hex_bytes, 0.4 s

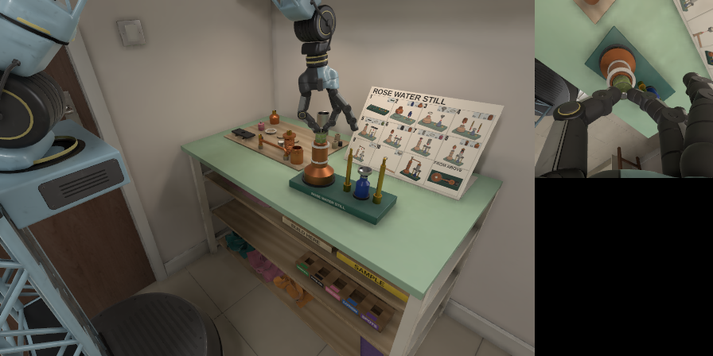R 150 310 815, 10 99 -2, 99 -11 -6, 7, tips 0 -16 175, 30 95 177, 0 14 178, -30 95 176. Base. Camera 1285, -3 52 86, 100 5 0

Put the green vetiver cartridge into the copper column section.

8067F4889800800800FFF800800800800800800800800800800800800800800800
